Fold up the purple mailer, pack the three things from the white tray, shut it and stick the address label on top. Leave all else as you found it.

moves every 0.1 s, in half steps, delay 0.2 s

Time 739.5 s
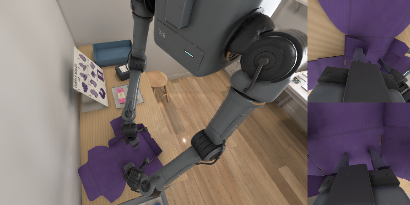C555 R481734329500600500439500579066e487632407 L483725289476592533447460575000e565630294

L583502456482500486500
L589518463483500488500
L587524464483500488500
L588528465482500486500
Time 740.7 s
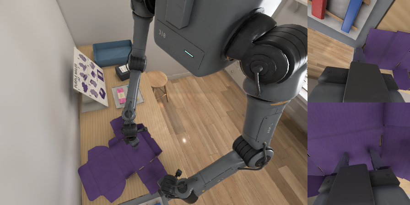C555 R481734329500600500439500579066e487632406 L530732266500600501442499581000e596625289

L500506500
L499516503
L496516506
R503518505 L494508510
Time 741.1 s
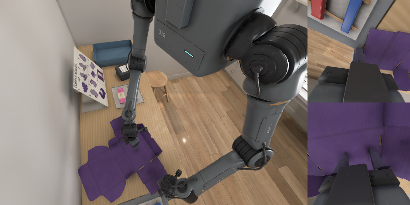C555 R481734329500600500439500579066e487632406 L529733266500600501442500581000e595625289

L494502512
L494500512
L494496512500500500500
L494488512
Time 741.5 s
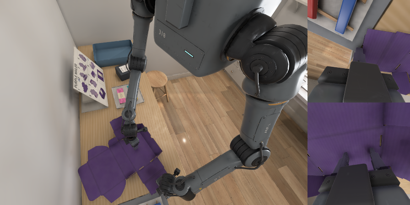C555 R481734329500600500439500579066e487632407 L528734268500600500442500581000e594625290

L493478512
L492468515
L486460522
L481456531
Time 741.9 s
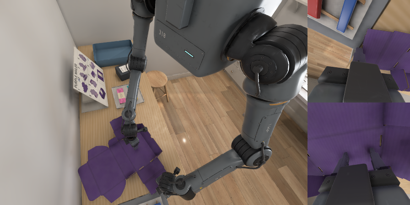C555 R481734329500600500439500579066e487632407 L528731268501600499441501581000e595625290

L492484515
L516538482
L525556468
L516528482
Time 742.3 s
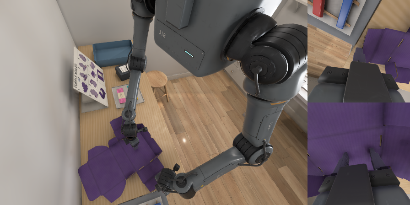C555 R481734329500600500439500579066e487632407 L528728269501600500442500581000e597625291

L506506495
hold
hold
hold
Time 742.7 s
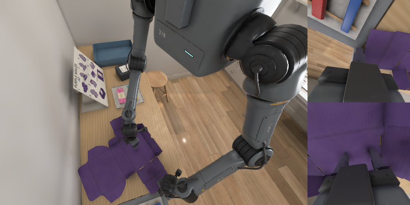C555 R481734329500600500439500579066e487632406 L529732266500600500442500581000e596625289

hold
hold
L501500502
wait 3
L501510502
L498520505
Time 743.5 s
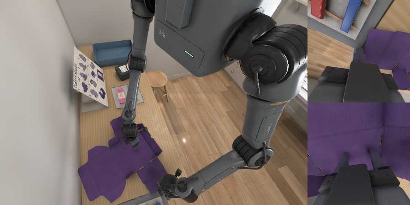C555 R481734329500600500439500579066e487632406 L529732267500600500442500581000e596625290

L494514510
L492498511501500502500
L491470513511500510500
L487444519524500518500
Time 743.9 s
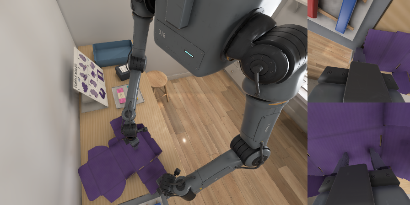C555 R481734329500600500439500579066e487632406 L528734268500600501441499581000e594626290

L481426529520500519500e526494508
L475418536513500518500
L471424542503506516500
L467434547494512516500
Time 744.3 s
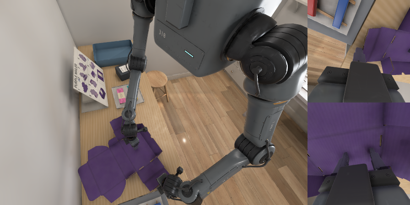C555 R481734329500600500439500579066e487632407 L525721272489599513443483580000e598625291

L462446555489520514500
L458456562484526512500
L455468568480530509500
L453478569479530508500
